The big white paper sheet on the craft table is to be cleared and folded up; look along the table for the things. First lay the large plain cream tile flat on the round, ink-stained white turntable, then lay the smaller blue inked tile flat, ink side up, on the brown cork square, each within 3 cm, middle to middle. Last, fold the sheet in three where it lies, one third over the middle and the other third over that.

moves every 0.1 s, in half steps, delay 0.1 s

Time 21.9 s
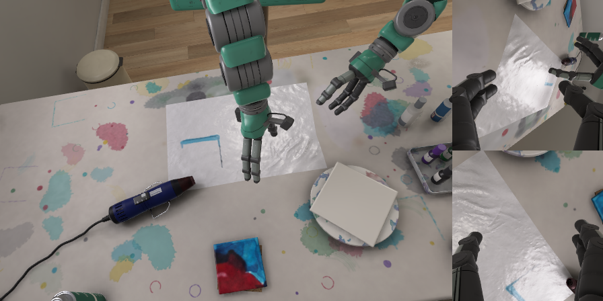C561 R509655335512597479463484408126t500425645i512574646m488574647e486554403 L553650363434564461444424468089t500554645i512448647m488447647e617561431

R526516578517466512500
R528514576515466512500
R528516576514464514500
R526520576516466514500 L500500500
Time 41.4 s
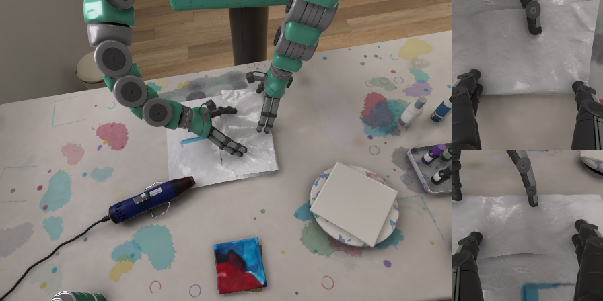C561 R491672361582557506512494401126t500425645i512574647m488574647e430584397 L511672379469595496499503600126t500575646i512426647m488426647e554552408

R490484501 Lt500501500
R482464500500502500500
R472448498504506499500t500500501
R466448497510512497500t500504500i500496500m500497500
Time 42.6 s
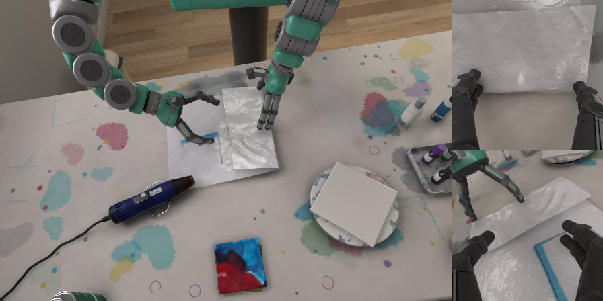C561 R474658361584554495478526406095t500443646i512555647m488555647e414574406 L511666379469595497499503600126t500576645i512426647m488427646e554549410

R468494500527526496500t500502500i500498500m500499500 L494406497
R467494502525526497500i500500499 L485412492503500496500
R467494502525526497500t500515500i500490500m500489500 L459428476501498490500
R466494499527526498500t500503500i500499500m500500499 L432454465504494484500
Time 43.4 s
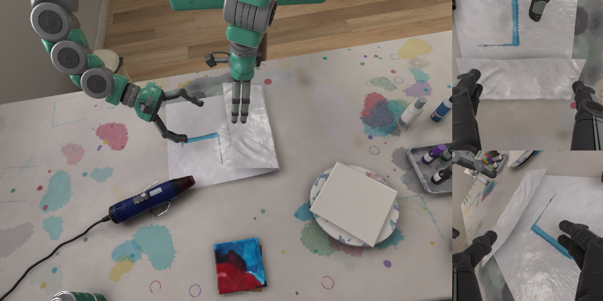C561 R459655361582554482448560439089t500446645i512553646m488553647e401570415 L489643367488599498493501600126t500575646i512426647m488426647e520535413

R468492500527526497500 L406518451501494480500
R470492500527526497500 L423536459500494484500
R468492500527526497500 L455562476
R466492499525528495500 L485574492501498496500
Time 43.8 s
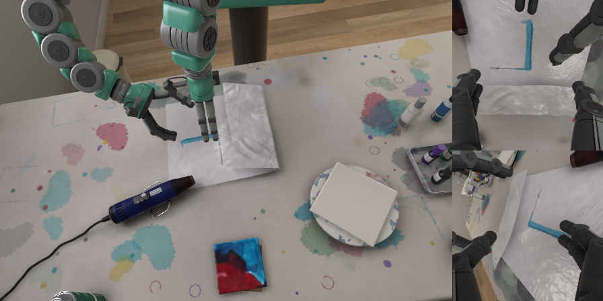C561 R453654361580555477441569459090t500446645i512553647m488553647e398567417 L473648359500600499489501599126t500575646i512426647m488426647e503545408

R468492500525528495500 L500564498
R468494500527526497500 L504548501
R468494500527526497500 L504526501
R466494499527526497500
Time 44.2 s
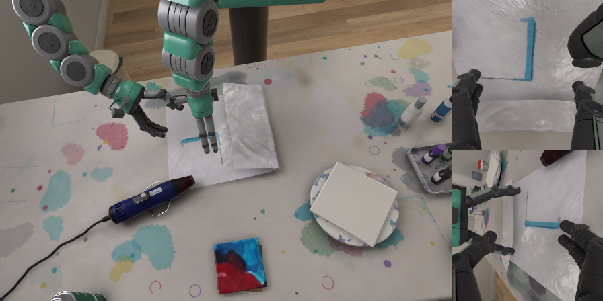C561 R446652360577558473437576485090t500446645i512553647m488553647e395564421 L473660359501600500489500599126t500575646i512426647m488426647e499555405

R466492499527526497500
R468492500525526497500
R470494500525526497500
R472494500523524497500
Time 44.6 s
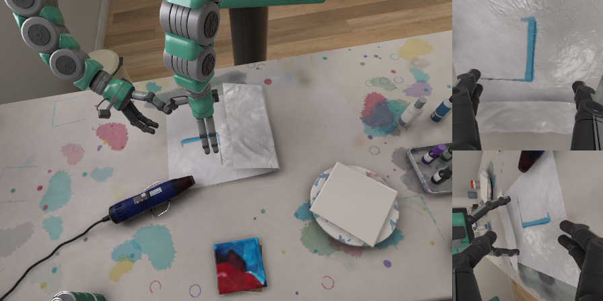C561 R439651360572562469438578511090t500446645i512553647m488553647e393560422 L473660359500600499489501599126t500575646i512426647m488426647e499555405

R478494501516518498500
R486496500510512499500
R494498499506506499500
hold
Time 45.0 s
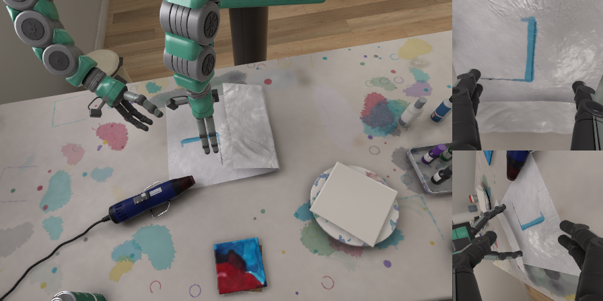C561 R435650360570564468442577527090t500446645i512553647m488553647e392557424 L473660359500600499489501599126t500575646i512426647m488426647e499555405

hold
L500520500
L498540502
L499554504
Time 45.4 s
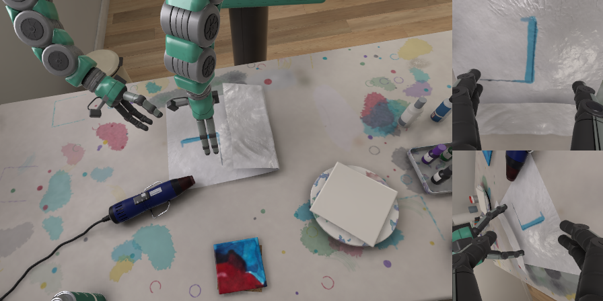C561 R435650360570564468442577527090t500446645i512553647m488553647e392557424 L473663358500600499489501599126t500575646i512426647m488426647e499556404

L499550504
L500540502
R502502500 L498528502498502502500
R506516503 L498516512498506502500
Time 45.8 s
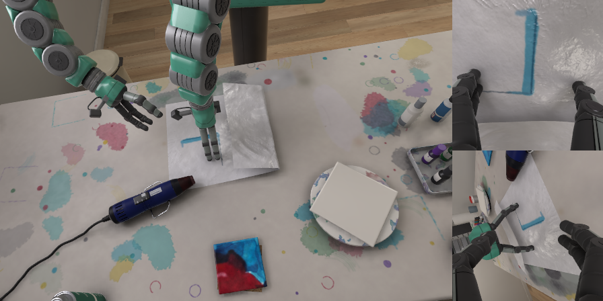C561 R435650360570564468442577527090t500446645i512553647m488553647e392557424 L472672359500600500489500599126t500575646i512426647m488426647e497562402

R510530503 L499506526500508500500
R514540504 L499506534500508498500t500499500
R516544504 L498506532498508500500t500496500i500503500m500503500
R514544504 L499506520498506500500t500497501i500503501m500503501
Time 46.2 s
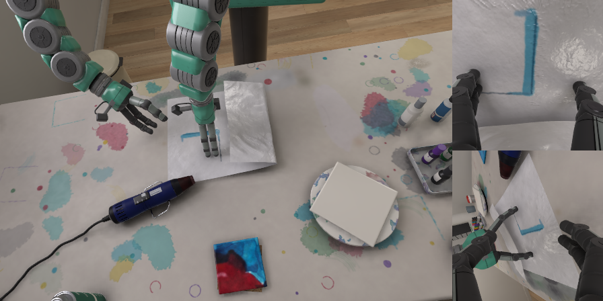C561 R437656361570564468442577527090t500446645i512553647m488553647e392561422 L472673364500600500494500600126t500575645i512425646m488425647e497561404

R512536502 Lt500493503i500505502m500506502
R506522501 Lt500490503i500507502m500508502
Lt500490503i500507502
hold
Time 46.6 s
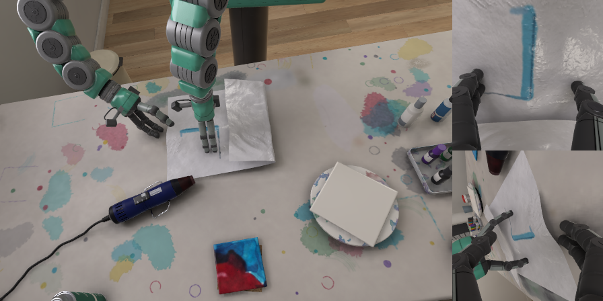C561 R439662361570564468442577527090t500446645i512553647m488553647e392566421 L472672365500600500496500600124t500572646i512431648m488430648e496560406

Lt500492502i500504501
Lt500492502m500504501
Li500504501
Lt500493502m500504501
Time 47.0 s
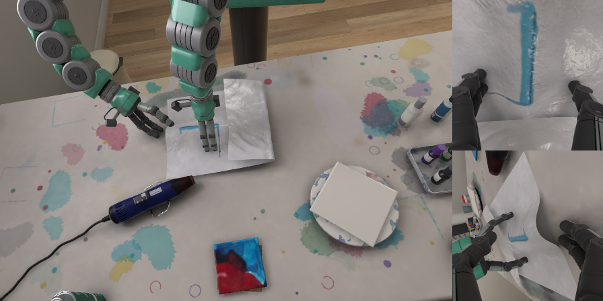C561 R439662361570564468442577527090t500446645i512553647m488553647e392566421 L472672365500600500496500600118t500569647i512434649m488433648e497560406

Lt500494501i500503500
Lt500495501i500502500m500502500
Lt500497500i500500499m500501499
Lt500498500i500499499m500500499
hold
Lt500498500
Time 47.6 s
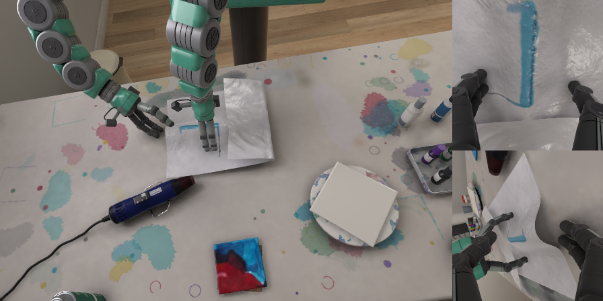C561 R439662361570564468442577527090t500446645i512553647m488553647e392566421 L472672365500600500496500600117t500569646i512434648m488434647e496560406

R502500498
R515500496
R529500494
R541500493
R543498494e532492486 Lt500499500
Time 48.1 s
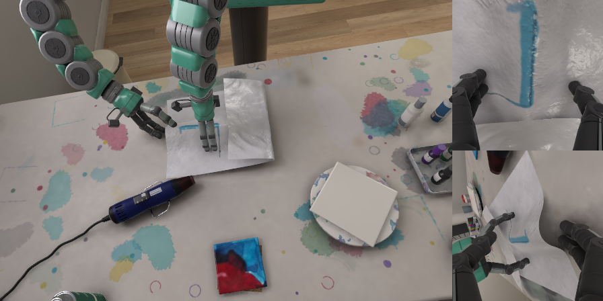C561 R442662361570564468442577527090t500446645i512553647m488553647e394566420 L472673365500600500496500600118t500569645i512434647m488434647e496560406

R539496495
R529496498 Lm500499500
R516498500 Lt500501501i500497500m500498500
Lt500504501i500494500m500495500
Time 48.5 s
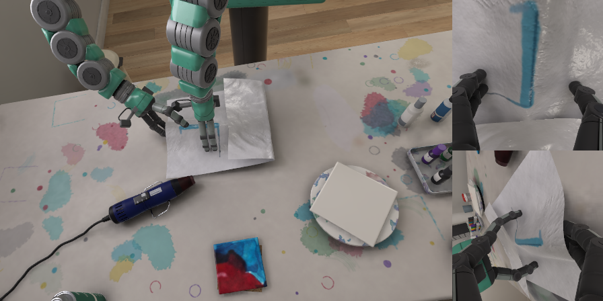C561 R450662360570564468442577527090t500446645i512553647m488553647e400565418 L472673365500600499496501600118t500569645i512434647m488433647e496560406

Lt500505500i500493499m500494499
Lt500504500i500495499m500495500
Lt500502500i500497499
Lm500499500
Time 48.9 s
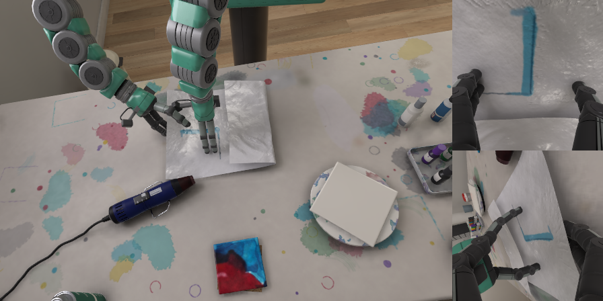C561 R450662360570564468442577527090t500446645i512553647m488553647e400565418 L472673365500600500496500600126t500575645i512427647m488426647e496560406

Rt500499501 Lt500501500
L502502502i500500501
L502484502t500501500i500501500
L502460500i500501500
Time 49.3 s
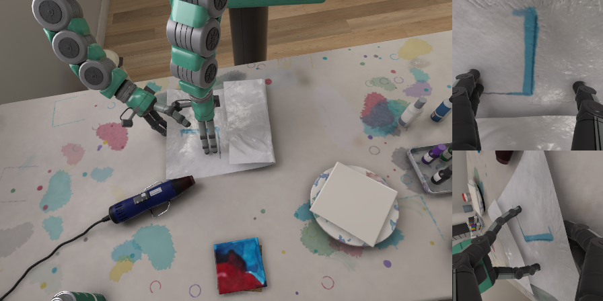C561 R450662360570564468442577527091t500445646i512553647m488553647e400565418 L472673365500600500496500600126t500576645i512425646m488427647e496560406

Rt500501500 L504434501
L508422501500500502500t500499500
L522422501501502510500
L538436501499502520500
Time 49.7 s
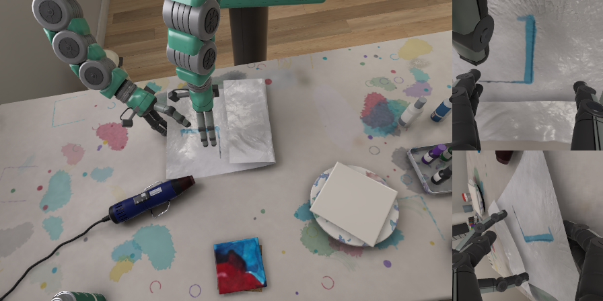C561 R450662360570564468442577527090t500446646i512553647m488553647e400565418 L473661366499600499496501600126t500576645i512426646m488426647e499552409

L552464501498502528500e611458497
L557482499497502534500
L560500504499504536500
L561496500497502538500
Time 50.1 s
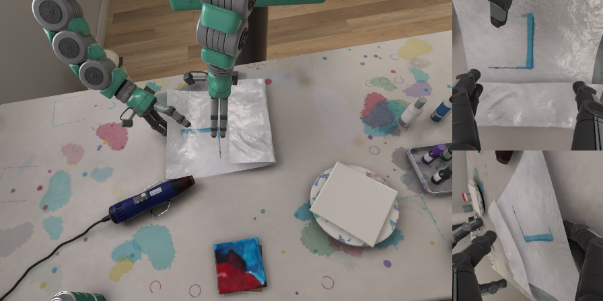C561 R450662360570564468442577527090t500446646i512553647m488553647e400565418 L483652366478597498498502600126t500575645i512426646m488426647e527543409

L562498504499502536500
L560500502497502536500
L560500504497504536500
L560500504497504536500
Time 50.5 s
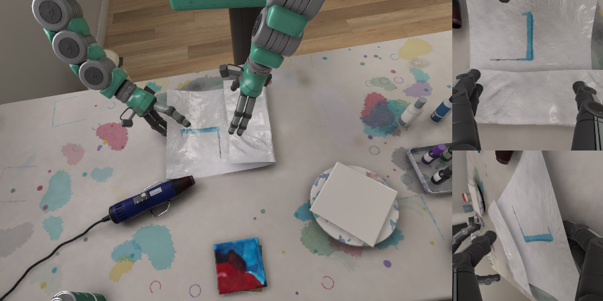C561 R450662360570564468442577527090t500446646i512553647m488553647e400565418 L495652366453588496499504600126t500575645i512426646m488426647e558549408

L560500502499502536500
L560502502499502536500
L560504502499504536500e604568520
L558508502497504536500e587566516
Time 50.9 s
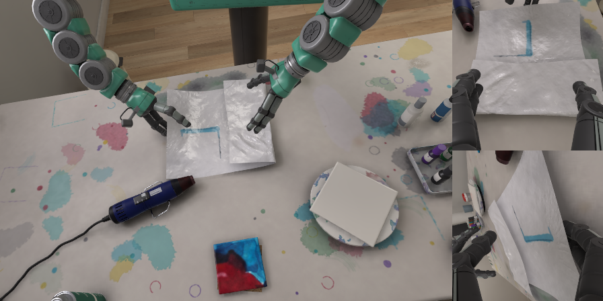C561 R450662360570564468442577527090t500446646i512553647m488553647e400565418 L505651367434575496499505600126t500575645i512426646m488426647e578559412

L556516501497502534500e572566508
R500498500 L549528498498502530500e553562497
R506488501 L532544500499502520500e527552481
R510478503 L516560500499502510500e506546473
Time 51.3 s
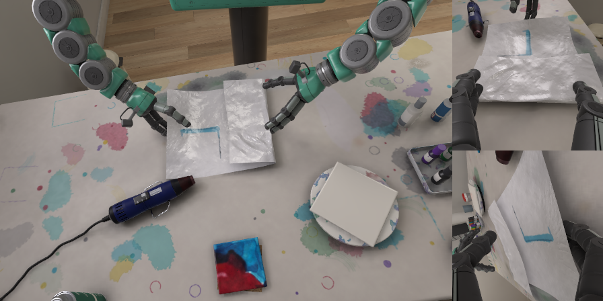C561 R450662360570564468442577527090t500446646i512553647m488553647e400565418 L516654367418557496500507600126t500575645i512426646m488426647e593572414

R512474504 L504564503e494538467
R510476503 L502566502e490534466
R508484501 L500552500e490526470
R506490501 L500538500e493518477
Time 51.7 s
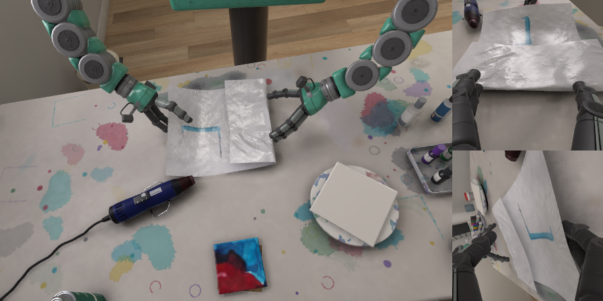C561 R452657360570564468442577527090t500446646i512553647m488553647e402561419 L518666367415553496500508600126t500575645i512426646m488426647e593581407

R518488502 L500518500
R534478503
R548468504 L500500498
R556462505
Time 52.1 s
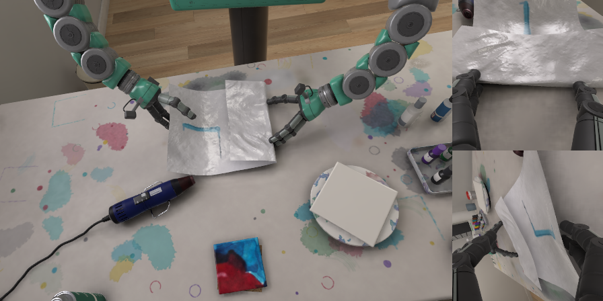C561 R456654361570564468442577527090t500446646i512553647m488553647e404558420 L518671367415553496500508600126t500575645i512426646m488426647e592583404

R560460506 L500500500
R560462504
R562468502
R564478501t500503500i500496500m500497500
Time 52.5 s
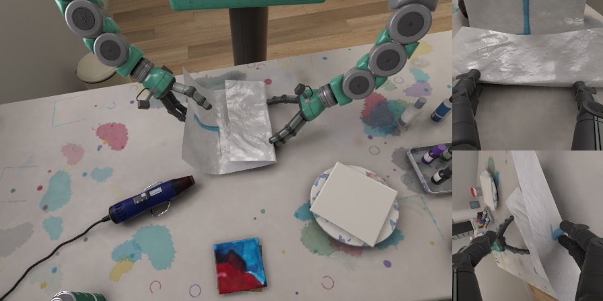C561 R470645362570564468442577527090t500446646i512553647m488553647e415549422 L518671367415553496500508600126t500575645i512426646m488426647e592583404

R568488501t500509500i500491500m500491500
R570498501t500511500i500488500m500488500
R568510501t500509499i500490500m500489500
R562520502t500506499i500495500m500495500
